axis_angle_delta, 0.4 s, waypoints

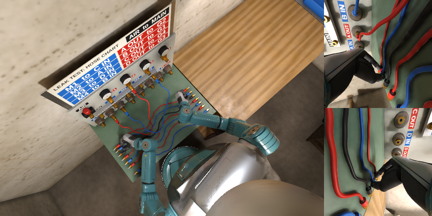R 441 -269 881, 1 -71 -71, 100 -1 2, 7, tips 15 31 125, 16 63 126, 6 44 74. L 443 234 881, 2 71 -71, -100 1 -2, 7, tips 15 -31 125, 15 -62 125, 6 -44 74. Base. Camera 236 106 2104, 19 -16 -97, -64 -77 0

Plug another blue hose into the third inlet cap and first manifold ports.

right position: 0.0 0.0 -1.1; gripper: 0.0; thumb: 0.0 0.9 0.0; index: 0.0 -0.9 0.0; middle: 0.0 0.0 0.0
left position: 0.0 0.0 -1.1; gripper: 0.0; thumb: 0.1 -0.9 0.0; index: 0.2 0.9 0.0; middle: 0.0 0.0 0.0
base: 0.0 0.0 0.0
